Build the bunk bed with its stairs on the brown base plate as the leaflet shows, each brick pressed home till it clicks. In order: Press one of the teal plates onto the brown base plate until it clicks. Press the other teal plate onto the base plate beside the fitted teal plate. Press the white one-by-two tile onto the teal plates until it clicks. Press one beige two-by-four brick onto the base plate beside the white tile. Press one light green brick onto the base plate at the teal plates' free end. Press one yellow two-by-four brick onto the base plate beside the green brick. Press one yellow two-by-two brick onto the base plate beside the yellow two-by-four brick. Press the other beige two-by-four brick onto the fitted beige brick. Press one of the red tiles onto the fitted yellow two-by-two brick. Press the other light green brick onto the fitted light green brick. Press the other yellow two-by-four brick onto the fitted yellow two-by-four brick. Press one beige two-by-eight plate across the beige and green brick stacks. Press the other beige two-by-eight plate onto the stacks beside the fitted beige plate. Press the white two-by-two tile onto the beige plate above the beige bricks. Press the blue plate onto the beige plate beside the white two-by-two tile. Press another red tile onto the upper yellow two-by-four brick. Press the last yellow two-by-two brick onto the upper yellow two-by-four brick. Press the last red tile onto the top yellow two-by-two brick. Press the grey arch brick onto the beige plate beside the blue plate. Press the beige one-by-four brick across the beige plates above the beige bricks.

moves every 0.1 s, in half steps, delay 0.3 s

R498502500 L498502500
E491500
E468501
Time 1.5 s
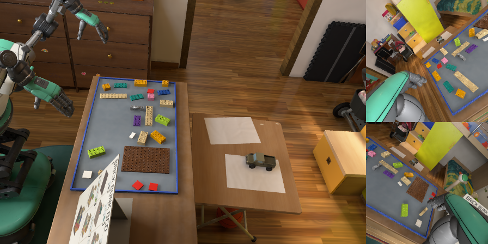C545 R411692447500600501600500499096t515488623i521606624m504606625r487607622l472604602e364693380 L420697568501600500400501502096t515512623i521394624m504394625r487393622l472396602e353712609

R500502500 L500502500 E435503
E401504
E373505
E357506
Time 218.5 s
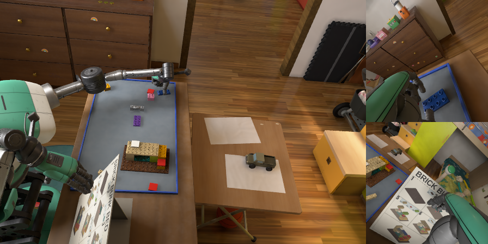C545 R441696377500600501600500503096t515488623i521606624m504606625r487607622l472604602e401702310 L505753556500600500529500404022t517479606i517428608m507456574r490460566l479461560e428722523

L496510500
L492516498
L494518499
L498512499
L501508498
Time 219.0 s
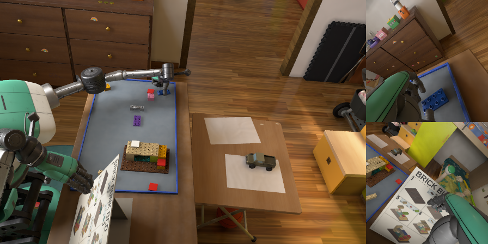C545 R441696377500600501600500503096t515488623i521606624m504606625r487607622l472604602e401702310 L505754556500600500529500404022t517479606i517428608m507456574r490460566l479461560e428723523

hold
hold
L497502501t500497500i500503500
Lt501495500i501505500
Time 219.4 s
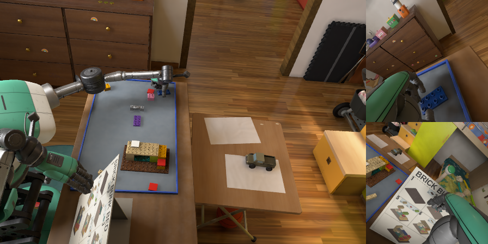C545 R441696377500600501600500503096t515488623i521606624m504606625r487607622l472604602e401702310 L504757556500600500529500404022t517479606i517428608m507456574r490460566l479461560e427724525

hold
Lt500497500i500505500
Li500505500
Lt500498500i501505500
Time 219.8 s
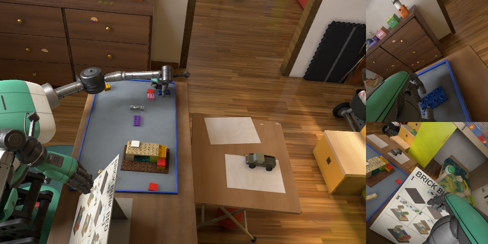C545 R441696377500600501600500503096t515488623i521606624m504606625r487607622l472604602e401702310 L504757556500600500529500404017t517475606i517431608m507456574r490460566l479461560e427725525

Lt500498500i500505500
Lt500497500i500505500
Lt500499499i500502499
Lt501495497i501504497m500500498r500500498l500500498
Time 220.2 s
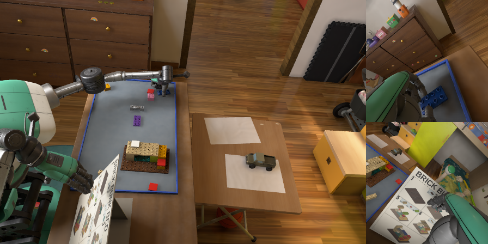C545 R441696377500600501600500503096t515488623i521606624m504606625r487607622l472604602e401702310 L504757556500600500529500404012t517473607i518436608m507456574r490460566l479461560e427725525

Lt501492496i502507495m500500497r500500497l501500497
Li502508496m500500497
Lt500492497i502511496m500500497r500500497l501499497
L500498500m500500497r500500497
